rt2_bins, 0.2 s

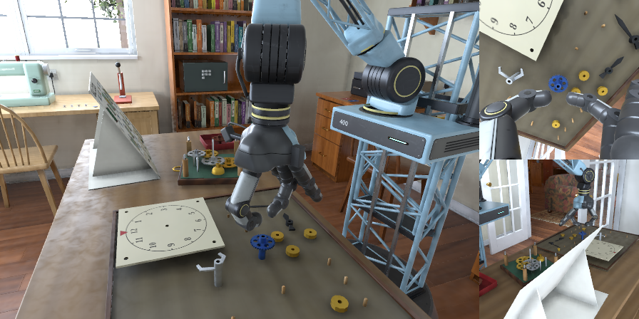R 660 269 95, 0 0 -100, -95 -31 0, 23, tips 0 -24 158, 30 122 159, 0 22 161, -30 123 159. Base. Camera 912 663 396, -42 -83 -38, -89 45 2

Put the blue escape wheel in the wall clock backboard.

0 127 129 117 128 128 128 217 128 128 128 128 128 128 128 128 128 128 128 128 128 128 128
